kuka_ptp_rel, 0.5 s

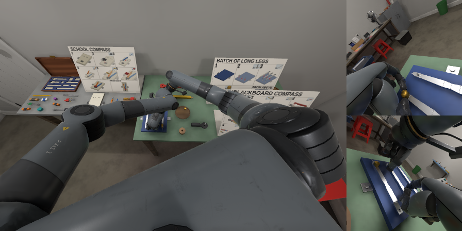R joints 33 34 -38 70 93 -71 -83, 542 -135 21, -2 14 -99, -14 98 14, 0, tips 35 77 94, 30 110 121, 6 40 65, -13 38 59. L joints 69 2 -96 66 90 -98 -156, 423 -35 23, 0 0 -100, 56 -83 0, 8, tips 17 -28 107, 25 -61 109, 6 -45 63, -14 -43 56. Torso joints 740. Base. Head -24 61. Camera 109 -26 696, 44 -19 -88, -40 -92 0

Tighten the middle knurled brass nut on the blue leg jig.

R: PTP_REL {A1 0.03, A2 -0.04, A3 -0.02, A4 -0.05, A5 -0.02, A6 0.01, A7 0.01}
L: PTP_REL {A1 -2.91, A2 1.81, A3 7.32, A4 -4.23, A5 5.32, A6 1.34, A7 14.86}
L: SET_thumb({thumb_x -0.1, thumb_y -1.9, thumb_z 0.0})
L: SET_index({index_x 0.1, index_y -1.5, index_z 0.0})
L: SET_middle({middle_x 0.0, middle_y 1.4, middle_z 9.8})
L: SET_ring({ring_x 0.1, ring_y 2.3, ring_z 9.0})
